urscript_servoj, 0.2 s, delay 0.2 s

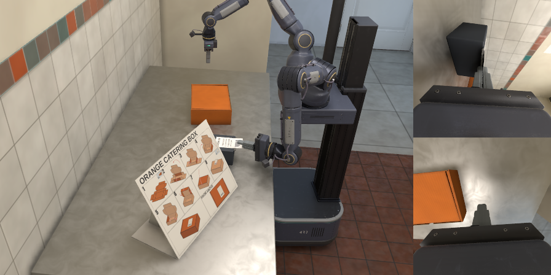R joints -5 39 -6 82 -19 60 10, 543 -227 182, 0 0 -100, 1 -100 0, 0. L joints 49 58 -24 102 -85 -95 97, 413 414 78, 88 -47 -8, 8 -1 100, 0. Torso joints 557. Base. Camera 592 1837 1046, -2 -83 -55, -100 1 2
servoj([-0.0824, 0.6842, -0.0977, 1.4343, -0.3370, 1.0485, 0.1681]) # right
rq_move(255) # right
servoj([0.8606, 1.0099, -0.4162, 1.7719, -1.4912, -1.6609, 1.6967]) # left
rq_move(254) # left
set_torso([0.557])
set_base([0.000, 0.000, 0.0000])

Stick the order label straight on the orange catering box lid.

servoj([-0.0826, 0.6834, -0.0978, 1.4348, -0.3371, 1.0487, 0.1681]) # right
servoj([0.8172, 0.8619, -0.4383, 1.8785, -1.5165, -1.6410, 1.7376]) # left
rq_move(255) # left
